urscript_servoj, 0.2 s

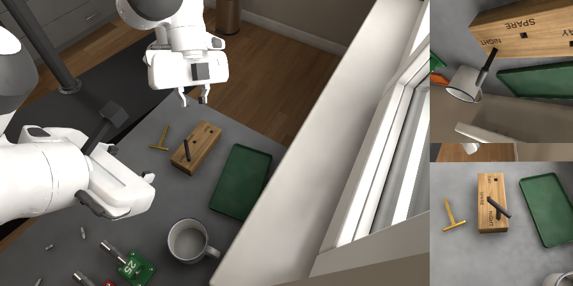R joints 16 -13 3 142 57 52 68, 479 -114 235, -2 69 -73, 100 7 4, 80. L joints 40 -13 6 150 116 -3 -82, 428 106 182, 51 -44 -74, 29 90 -33, 36. Camera 725 -170 619, -34 42 -84, 76 65 1
servoj([0.2871, -0.2315, 0.0560, 2.4736, 0.9953, 0.9078, 1.1809]) # right
rq_move(0) # right
servoj([0.7063, -0.2344, 0.1023, 2.6180, 2.0324, -0.0487, -1.4292]) # left
rq_move(141) # left

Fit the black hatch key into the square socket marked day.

servoj([0.2912, -0.1993, 0.0515, 2.4628, 1.0115, 0.9206, 1.1538]) # right
servoj([0.5419, -0.1747, 0.2550, 2.5573, 2.2079, -0.0281, -1.6964]) # left
